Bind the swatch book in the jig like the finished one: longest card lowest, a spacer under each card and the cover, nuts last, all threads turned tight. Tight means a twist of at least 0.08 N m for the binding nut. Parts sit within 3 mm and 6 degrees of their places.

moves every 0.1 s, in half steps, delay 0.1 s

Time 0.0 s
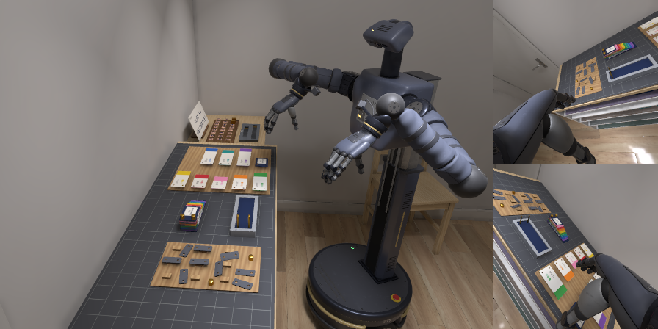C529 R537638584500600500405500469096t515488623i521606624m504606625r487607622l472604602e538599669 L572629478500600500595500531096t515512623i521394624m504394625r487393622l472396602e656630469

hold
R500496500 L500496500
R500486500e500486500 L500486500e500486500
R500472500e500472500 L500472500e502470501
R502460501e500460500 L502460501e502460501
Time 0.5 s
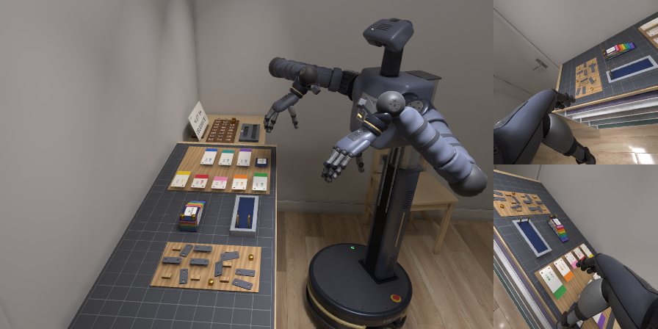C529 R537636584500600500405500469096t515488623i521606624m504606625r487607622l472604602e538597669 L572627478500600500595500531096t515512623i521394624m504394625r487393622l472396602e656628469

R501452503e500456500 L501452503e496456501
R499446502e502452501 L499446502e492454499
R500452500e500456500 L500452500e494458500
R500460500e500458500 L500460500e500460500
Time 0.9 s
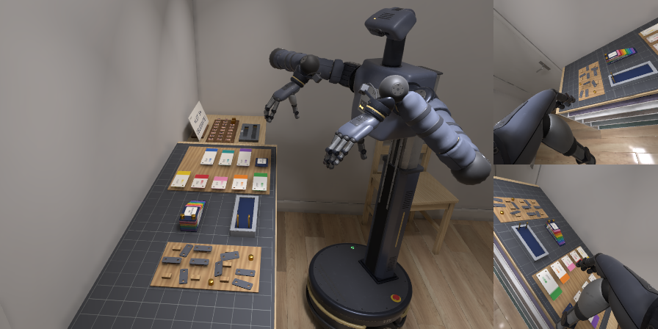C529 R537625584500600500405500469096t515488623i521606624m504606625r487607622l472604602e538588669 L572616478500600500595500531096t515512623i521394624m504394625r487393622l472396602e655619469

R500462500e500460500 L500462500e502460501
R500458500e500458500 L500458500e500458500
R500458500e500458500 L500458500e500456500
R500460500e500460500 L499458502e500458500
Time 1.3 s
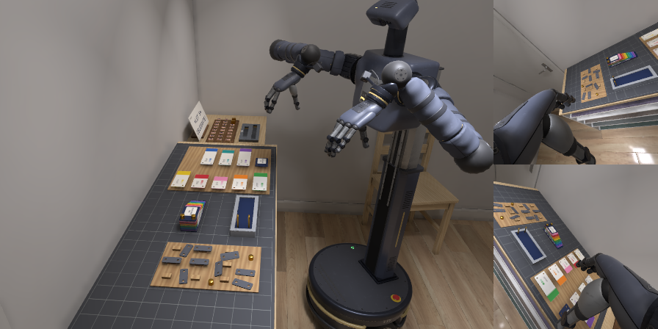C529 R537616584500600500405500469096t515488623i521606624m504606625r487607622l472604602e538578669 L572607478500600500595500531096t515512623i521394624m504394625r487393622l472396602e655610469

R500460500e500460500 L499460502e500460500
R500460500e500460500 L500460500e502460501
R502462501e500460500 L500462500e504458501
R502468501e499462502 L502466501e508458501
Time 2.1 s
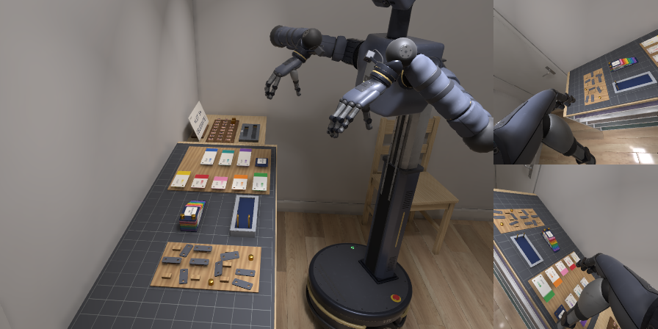C529 R537603584500600500405500469096t515488623i521606624m504606625r487607622l472604602e538564669 L572594479500600500595500531096t515512623i521394624m504394625r487393622l472396602e656594469

hold
hold
R502498501 B500500501
B501500506
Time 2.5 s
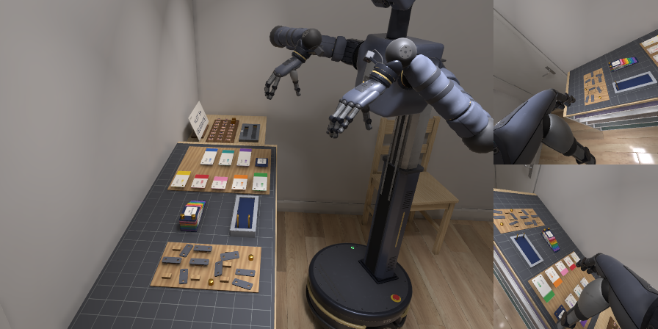C529 R537603584500600500405500469096t515488623i521606624m504606625r487607622l472604602e538564669 L572594478500600500595500531096t515512623i521394624m504394625r487393622l472396602e656595469

B502500515
B503500526
R501500496 L501500496 B503500535
B504500544
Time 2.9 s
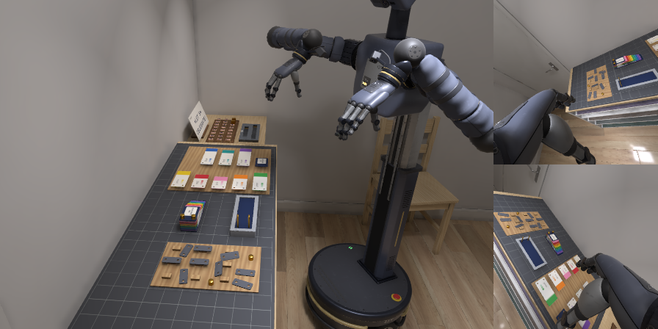C529 R538603577500600500407500464096t515488623i521606624m504606625r487607622l472604602e535564664 L578594474500600500593500536096t515512623i521394624m504394625r487393622l472396602e661595469

R503498497 B506500552
B507500560
L501500498 B507500566
B507501570
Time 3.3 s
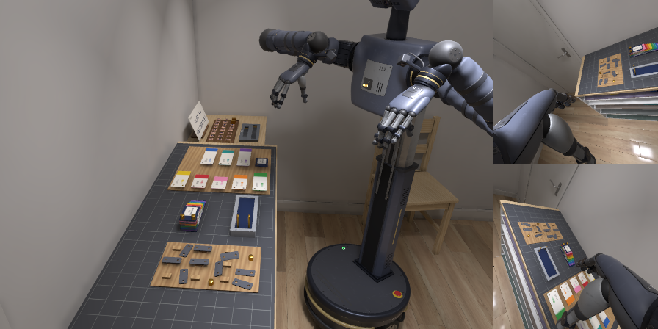C529 R543603557500600500414500449096t515488623i521606624m504606625r487607622l472604602e526564644 L600594462500600500586500551096t515512623i521394624m504394625r487393622l472396602e681594471

R503500499 B508501574
B509501577
L504500501 B509501579
L502500501 B508501579
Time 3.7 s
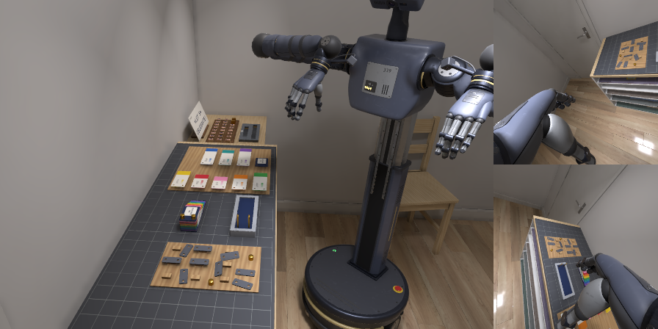C529 R554603532500600500428500430096t515488623i521606624m504606625r487607622l472604602e518564613 L632594452500600500572500569096t515512623i521394624m504394625r487393622l472396602e708594480

B508501578
B508501576
B508501572
B507501567
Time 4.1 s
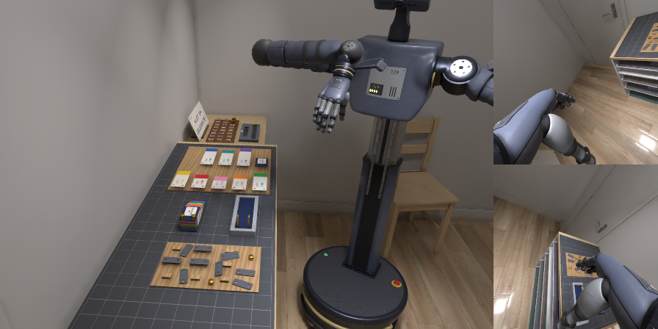C529 R572603509500600500447500415096t515488623i521606624m504606625r487607622l472604602e518564579 L666594450500600500553500585096t515512623i521394624m504394625r487393622l472396602e735594496

B507501561
L497498501 B506501554
B505500546
B504500537
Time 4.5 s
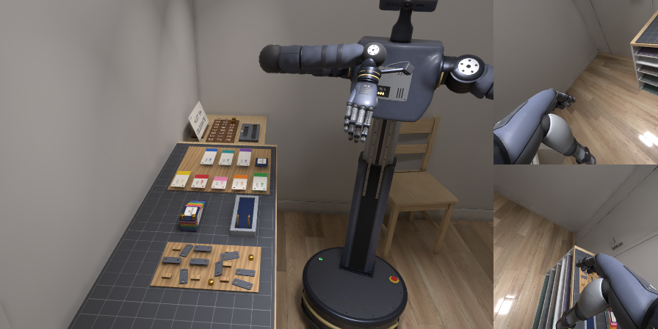C529 R589603495500600500463500407096t515488623i521606624m504606625r487607622l472604602e523564552 L692594454500600500537500593096t515512623i521394624m504394625r487393622l472396602e752594512

R497498503 B503500529
L497500501 B502500519
L496500501 B501500509
R496500501 B504500502
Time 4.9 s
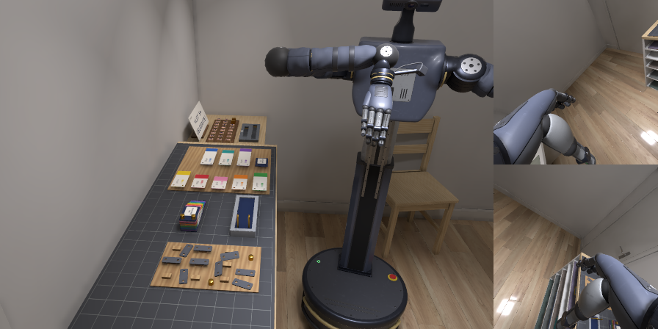C529 R597603490500600500470500405096t515488623i521606624m504606625r487607622l472604602e527564540 L703594457500600500530500595096t515512623i521394624m504394625r487393622l472396602e759594521

L496498501 B512500500
B523500500
B534500499
B543500499
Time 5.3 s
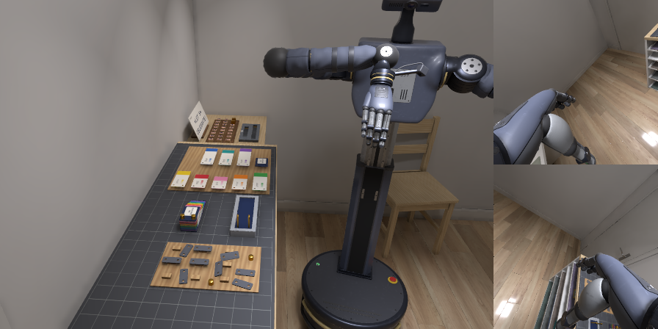C529 R595602484500600499471499404096t515488623i521606624m504606625r487607622l472604602e526564535 L701593452500600499529501596096t515512623i521394624m504394625r487393622l472396602e757595516

B551500499
B558500499
B562500500
B564500500
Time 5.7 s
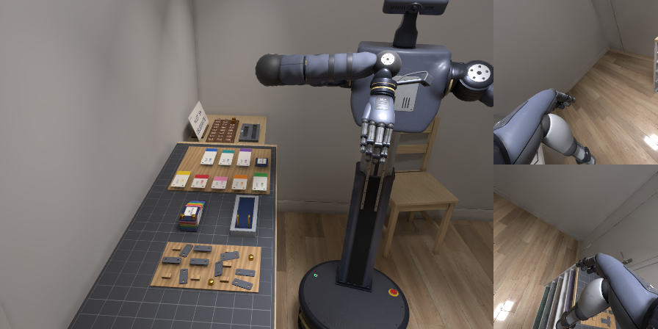C529 R588603461500600500470500404096t515488623i521606624m504606625r487607622l472604602e519564514 L694594428500600500530500596096t515512623i521394624m504394625r487393622l472396602e751595495

B564500501
B562500501
B559500501
B554500500
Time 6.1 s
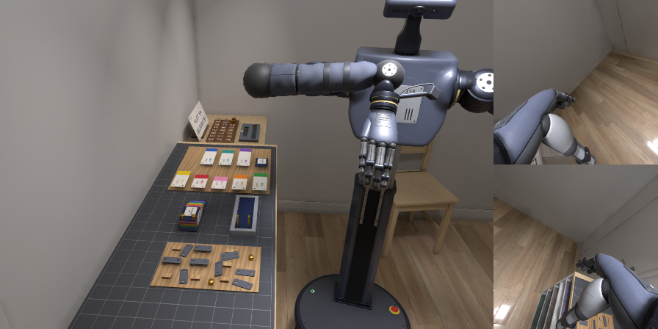C529 R579603433500600500471500404096t515488623i521606624m504606625r487607622l472604602e511564487 L686594401500600500529500596096t515512623i521394624m504394625r487393622l472396602e743595468

B546500500
B537500501
B527500501
B517500500
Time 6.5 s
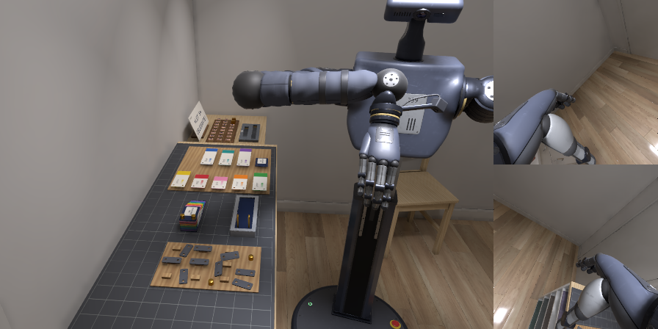C529 R574603414500600500471501404096t515488623i521606624m504606625r487607622l472604602e505564467 L680594382500600501529500596096t515512623i521394624m504394625r487393622l472396602e737595449

hold
B501500496
B500500489
B501500480
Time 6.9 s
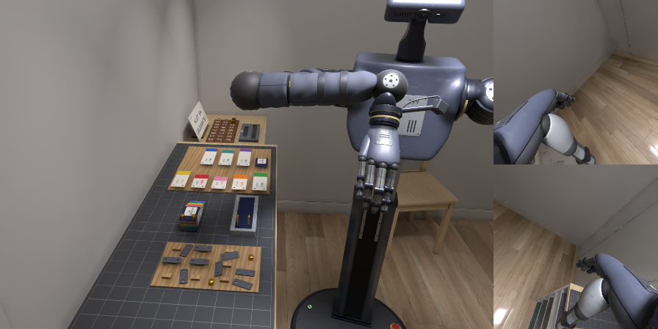C529 R572603413500600500470500405096t515488623i521606624m504606625r487607622l472604602e504564463 L678594380500600500530500595096t515512623i521394624m504394625r487393622l472396602e735595444

B502500473
L494502494 B503500465
R496502499 B504500458
R497500503 B504500451
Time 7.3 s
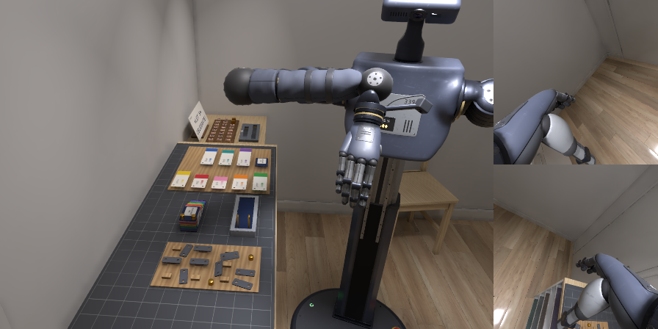C529 R562603417500600500461500408096t515488623i521606624m504606625r487607622l472604602e499564472 L664594374500600500539500592096t515512623i521394624m504394625r487393622l472396602e728595434

L499498504 B504500445
B505500439
B505500435
L496500499 B505500430
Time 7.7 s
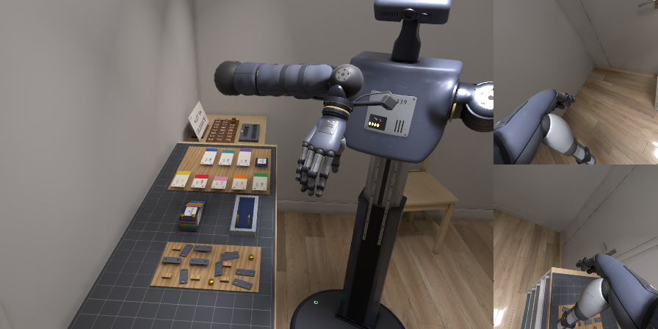C529 R544603427500600500446500416096t515488623i521606624m504606625r487607622l472604602e491564491 L637594367500600500554500584096t515512623i521394624m504394625r487393622l472396602e711595415

B506500426
B507500423
B507500420
R499500504 B506500418
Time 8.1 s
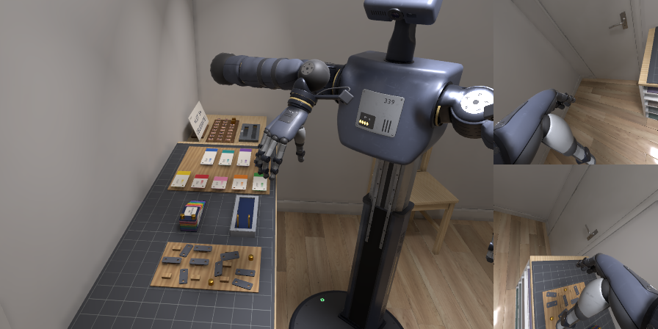C529 R523603444500600500428500430096t515488623i521606624m504606625r487607622l472604602e487564517 L600594364500600500572500569096t515512623i521394624m504394625r487393622l472396602e684595395

B506500417
B507500418
B507500418
B506500419
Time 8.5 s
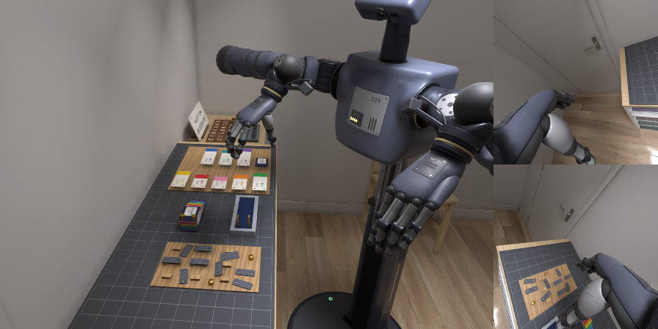C529 R506603468500600500413500451096t515488623i521606624m504606625r487607622l472604602e489564548 L560594371500600500587500549096t515512623i521394624m504394625r487393622l472396602e649595380

B506500421
B506500424
R502498501 B506500428
B506500432
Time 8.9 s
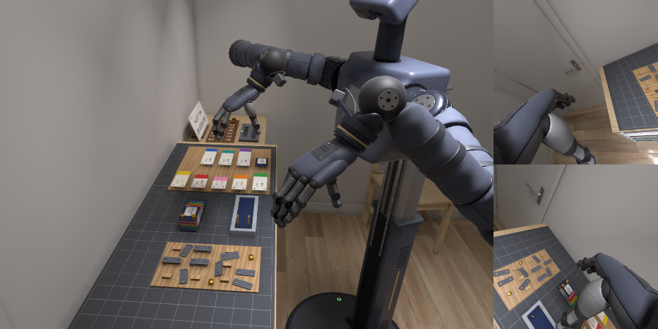C529 R495603494500600500404500472096t515488623i521606624m504606625r487607622l472604602e498564576 L525594387500600500596500527096t515512623i521394624m504394625r487393622l472396602e613595374

B506500438
B505500443
R501500498 B504500449
B503500456
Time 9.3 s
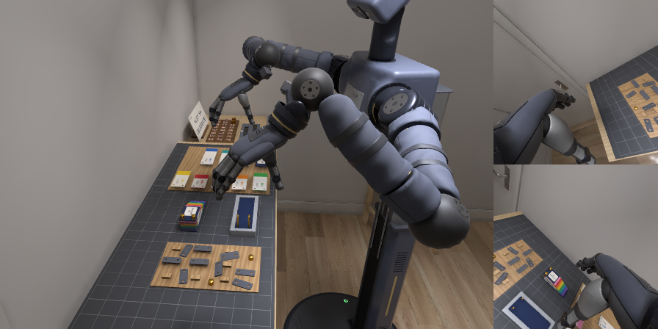C529 R491603515500600500400500491096t515488623i521606624m504606625r487607622l472604602e509564596 L501594405500600500600500509096t515512623i521394624m504394625r487393622l472396602e584595376

B503500464
L503500497 B503500471
L503500497 B502500478
B501500486
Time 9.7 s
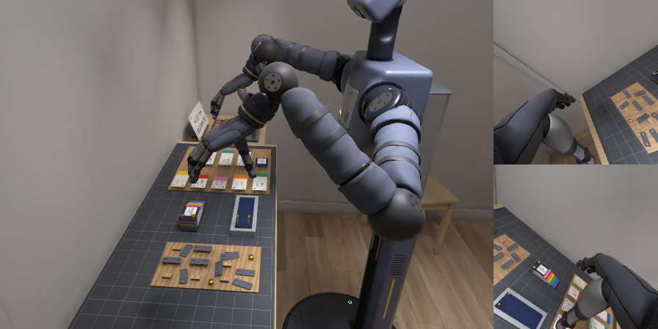C529 R491603528500600500400500501096t515488623i521606624m504606625r487607622l472604602e518564607 L489594417500600500600500498096t515512623i521394624m504394625r487393622l472396602e567595380

R501500496 L503500497 B501500494
hold
L501500498
hold
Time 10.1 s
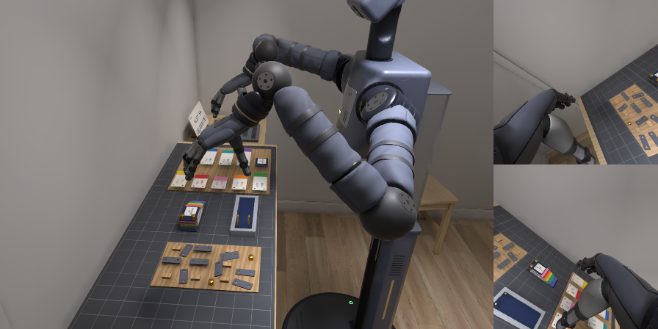C529 R491603529500600500400500503096t515488623i521606624m504606625r487607622l472604602e521564609 L487594419500600500600500497096t515512623i521394624m504394625r487393622l472396602e564594381

hold
hold
hold
Li501500500r500505501
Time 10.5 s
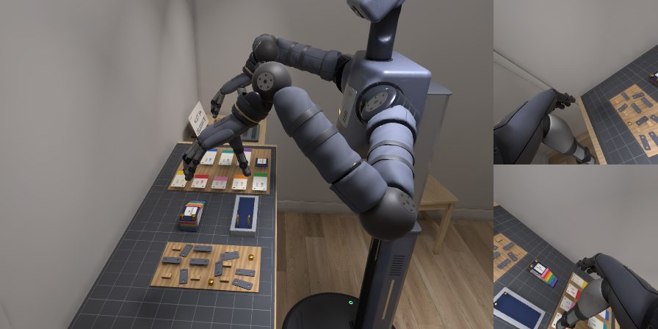C529 R491603529500600500400500503096t515488623i521606624m504606625r487607622l472604602e520564609 L487594418500600500600500497096t515512623i521394624m504394625r487393622l472396602e564595381

Lm501500500r500528499l501515506
Li502500500m502500500r501560477l505546502
Lr502558452l507563477
Lr505532448l506546454
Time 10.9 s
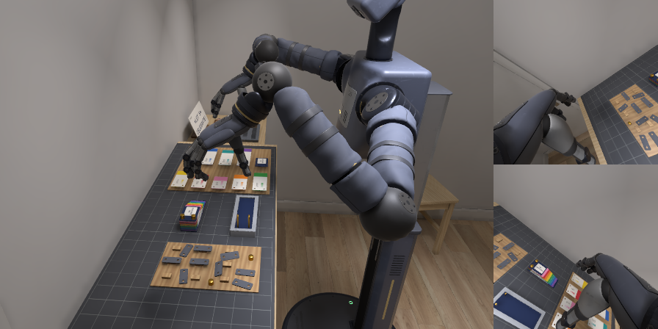C529 R491603529500600500400500503096t515488623i521606624m504606625r487607622l472604602e520564609 L487594418500600500600500497096t515512623i523395624m505394625r486443610l473430608e564595381

Lr502507469l503516460
Ll501501482
Lr500500498l500498495
Lr500500499l501500496
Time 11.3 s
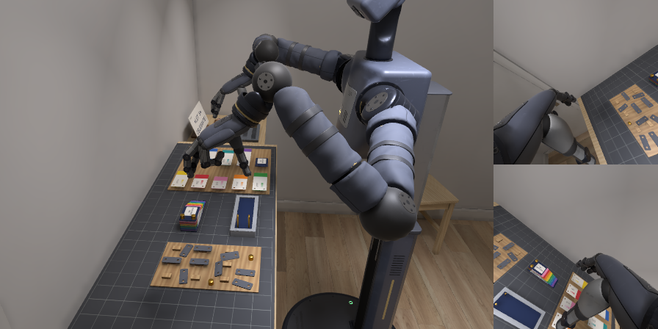C529 R491603529500600500400500503096t515488623i521606624m504606625r487607622l472604602e520564609 L487594418500600500600500497096t515512623i523394624m506394625r490460567l478462563e564595381

Ri501500500r500495501 Ll501500498
Rm501500500r500472499l501485506 Ll500500498
Ri502500500m502500500r501440477l505454502 Ll500500499
Rr502442452l507437477
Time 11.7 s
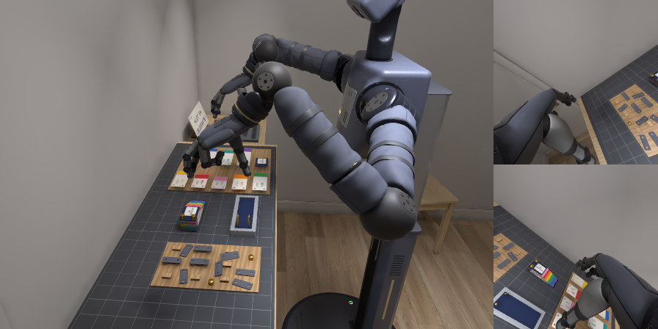C529 R491603529500600500400500503096t515488623i522605624m505606625r487586622l473594607e520564609 L487594418500600500600500497096t515512623i523394624m506394625r490460567l479461560e564595381

Rr505468448l506454454
Rr502494469l504483458
Rr500500490l501500481
Rr500500498l500502495
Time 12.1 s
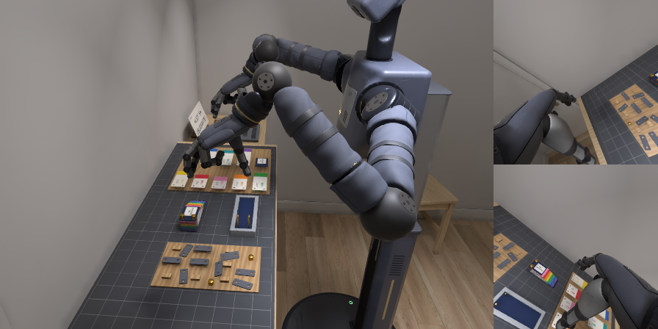C529 R491603529500600500400500503096t515488623i523606624m506606625r490540568l478538563e520564609 L487594418500600500600500497096t515512623i523394624m506394625r490460567l479461560e564595381

R501504504t500506501i500490501m500493500r500500498l501501497 L499506504t500494501i501510501m500507500
R503514518t500512501i500485501m500488500 L497520509t500488501i501515501m500512500
R504526533t500513501i501487500m500488500r500500499 L494536519t500487501i500513500m500512500
R504540550t500511500i501496500m500489500 L492554531t500489500i500504500m500511500
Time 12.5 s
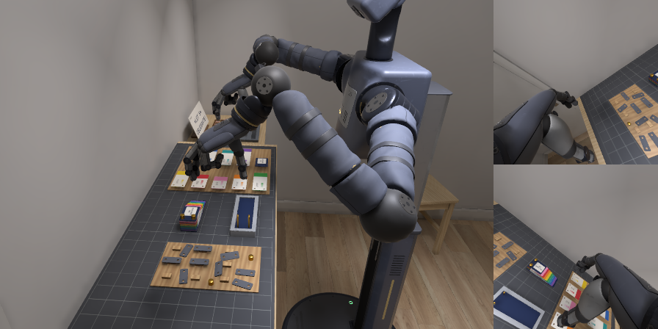C529 R491605532500600500400500503083t515497624i523593625m506597625r490540566l479539560e521565611 L487597420500600500600500497083t515503624i524407625m506403625r490460567l479461560e564595381

R506552565t500505500i500497500m500495500 L489570540t500495500i500503500m500505500
R506562578t500501500i500499500m501500500 L484584547i500502500m501500500
R508568583500502500500t500506500i500495500m500498500 L483594551500502500500t500491500i500507500m500503500r500499498l500500499
R507570585t500502500i500499500m500498500e569534572 L483596551t500497500i500501500m500501500r500500499l501500500
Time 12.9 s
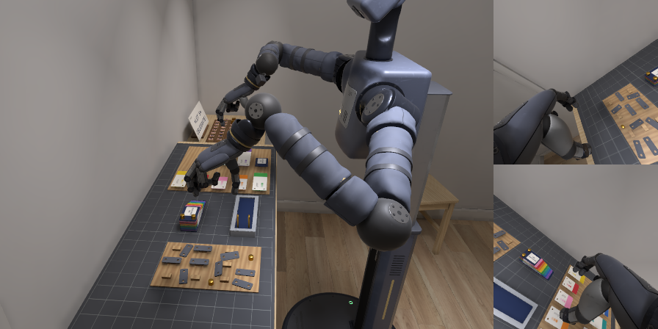C529 R492617547500600500400500503072t515503624i524589625m506591625r490540566l479539559e529573624 L484614429500600500600500497071t515496624i524411625m506409625r490460567l479461560e564602383

R508568583t500505500i500497500m500497500e575528567 L483596549t499500500m500502500e496528511
R508568583t500499500i500501500e579528560 L483596549500502500500t500503500m500501500e490556528
R507570585500502500500 L483594549
R507570585 L483598551
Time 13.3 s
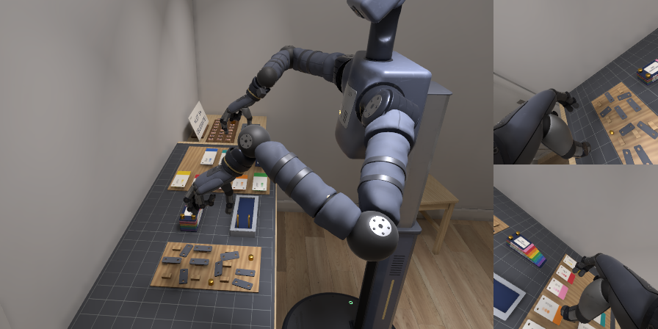C529 R494633565500600500400500504065t515507624i524587625m506588625r490540566l479539559e545580639 L480635440501600501600499495067t515494624i524412625m506412625r490460566l479461560e562612388

R507570585 L481596551499502502500
R507568585500502500500 L483596549
R507568585 L483596549
R508568583 L483596549
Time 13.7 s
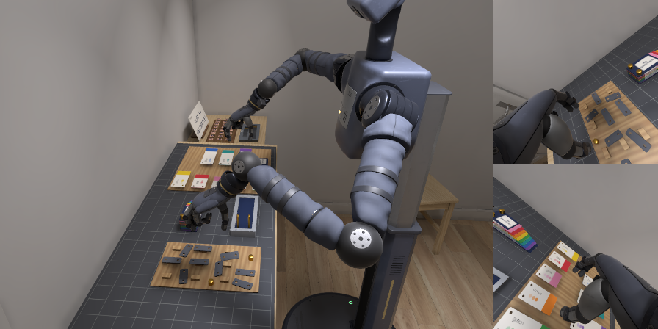C529 R495648584500600500400500505067t515506624i524588625m506588625r490540566l479539559e563584648 L476657451500600500600500494067t515494624i524412625m506412625r490460566l479461560e560626397

R507570585 L483594551500502500500
R507570585500502500500 L480592554
R507570585 L478582558499502502500
R507568585 L480564559
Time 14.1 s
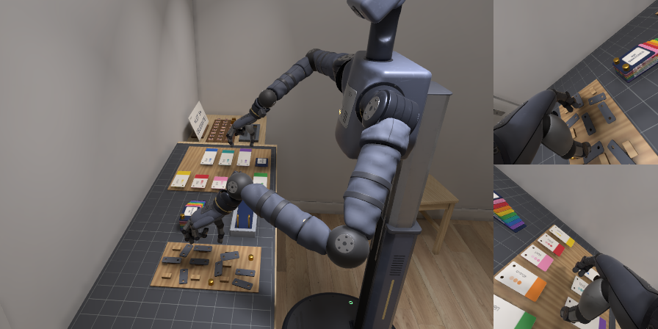C529 R497664603501600500400501506067t515506624i524588625m506588625r490540566l479539559e576585651 L472677463501600500600499493067t515494624i524412625m506412625r490460566l479461560e558636408

R507568585499502502500 L482546553
R507566585 L486530542
R508562583502502501500 L491516527
R507552574 L496506511
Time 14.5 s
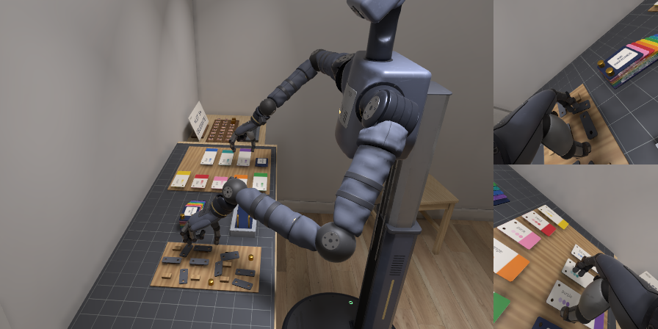C529 R498679622500600500400500507067t515506624i524588625m506588625r490540566l479539559e581586652 L468687473500600500600500492067t515494624i524412625m506412625r490460566l479461560e555643419

R506538559e494498500 L499500502500500500500
R504526544e492496499
R501514528e498502499
R502506513
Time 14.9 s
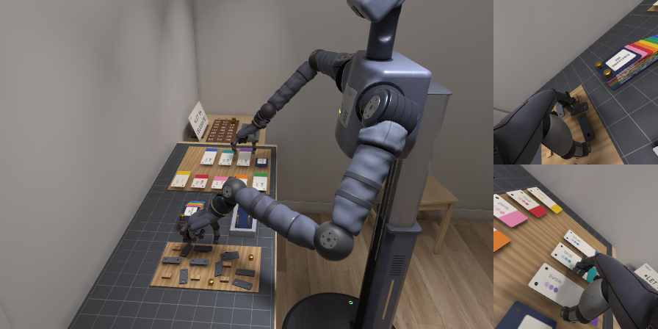C529 R499687634500600500400500507067t515506624i524588625m506588625r490540566l479539559e581586652 L468687474500600500600500492067t515494624i524412625m506412625r490460566l479461560e554643420

hold
R500500500
hold
R499504497 L498504499
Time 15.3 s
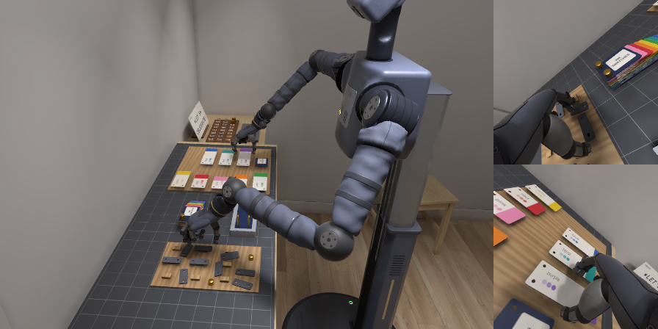C529 R499687635500600500400500507067t515506624i524588625m506588625r490540566l479539559e581586652 L468687474500600500600500492067t515494624i524412625m506412625r490460566l479461560e554643420

R499512497 L498514499
R498522499 L500524500
R498524499 L500526500
R499522497498500499500 L500524500
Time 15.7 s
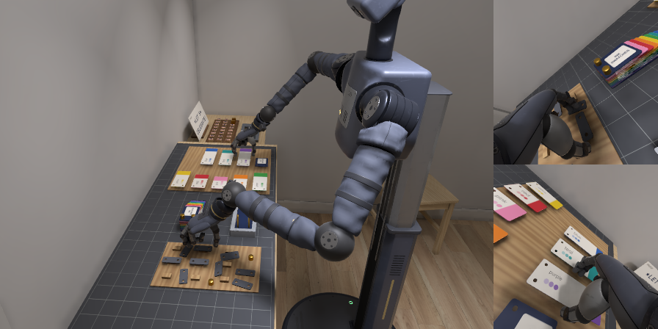C529 R499691635500600500400500507067t515506624i524588625m506588625r490540566l479539559e579588652 L468691474500600500600500492067t515494624i524412625m506412625r490460566l479461560e555644421

R500518500 L500518500
R500512500 L500512500
hold
R502502501
